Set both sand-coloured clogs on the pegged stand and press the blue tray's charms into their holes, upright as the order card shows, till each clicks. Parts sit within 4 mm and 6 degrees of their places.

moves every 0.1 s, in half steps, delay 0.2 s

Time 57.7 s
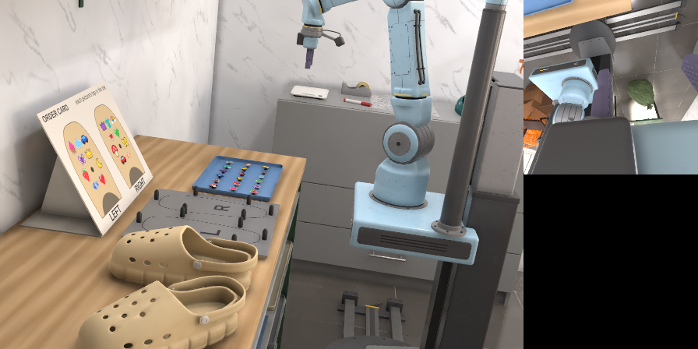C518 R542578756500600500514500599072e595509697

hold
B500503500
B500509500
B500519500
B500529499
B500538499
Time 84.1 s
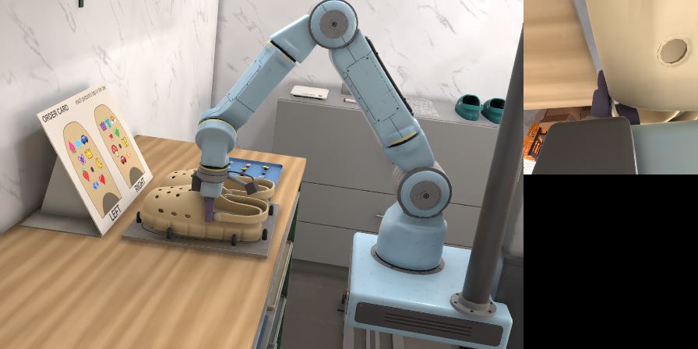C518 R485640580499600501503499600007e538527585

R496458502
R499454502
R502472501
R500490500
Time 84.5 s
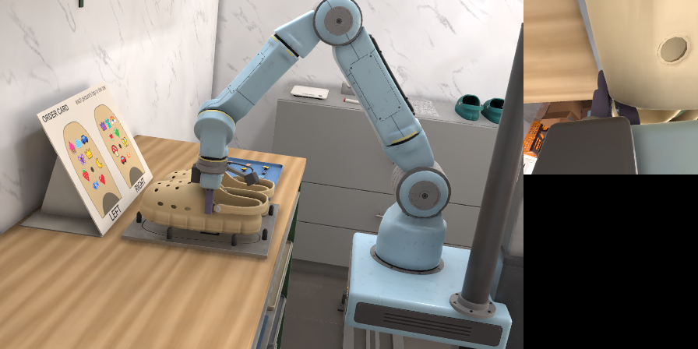C518 R484634580500600499503501600007e541525586

hold
hold
R503508499497502501500
R504518498496502500500
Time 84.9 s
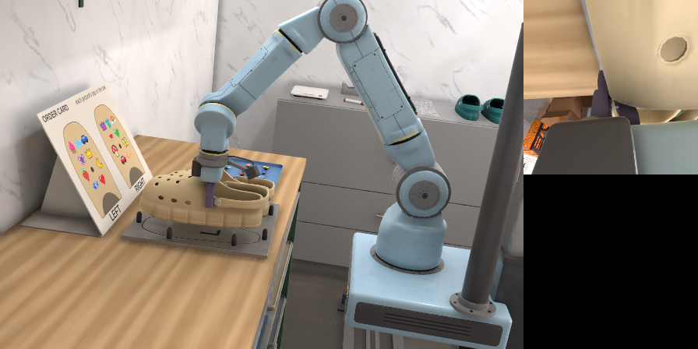C518 R484632580500600499503501600007e543524586

R503524499
R501524498
R501524498
R500524500
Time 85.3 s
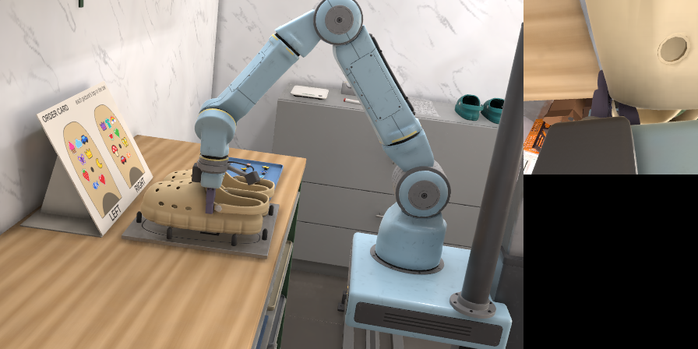C518 R485636580500600497504503600007e541525587

R500522500
R500518500500500500500
R500510500
hold
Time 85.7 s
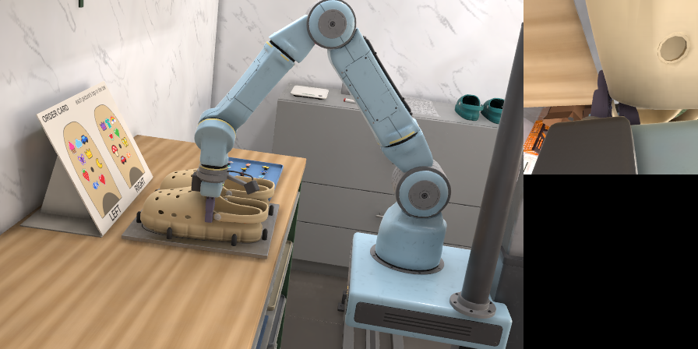C518 R485641580500600497504503600007e538527587

hold
R501510498500500500515
hold
R500508500
hold
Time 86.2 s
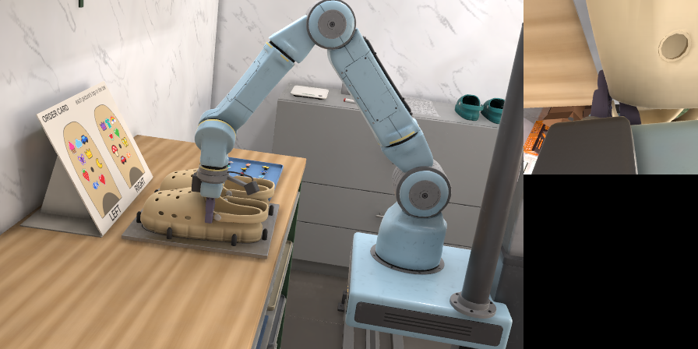C518 R485642580500600497504503600011e537527587

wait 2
R499494497
R499480495
R500460496
R501442498
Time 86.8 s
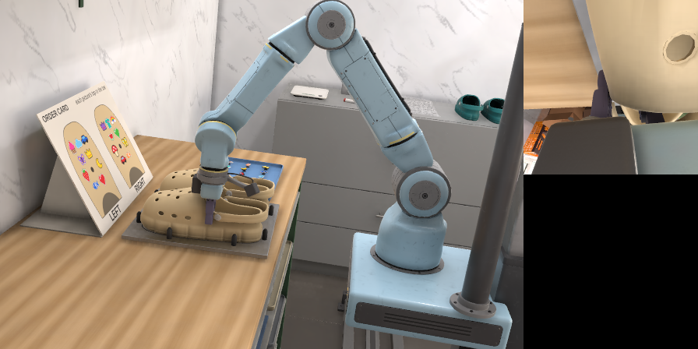C518 R485642580500600497504503600022e537528586

R504440524500500500504
R513452567
R521468600500502500500
R524478613
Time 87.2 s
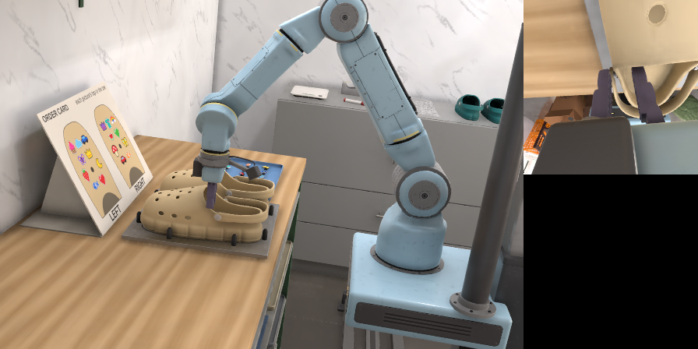C518 R485631581500600497504503600024e544523587

R526486619501504498500
R526490622501504498500
R525492621503504499500e517500553
R525492621
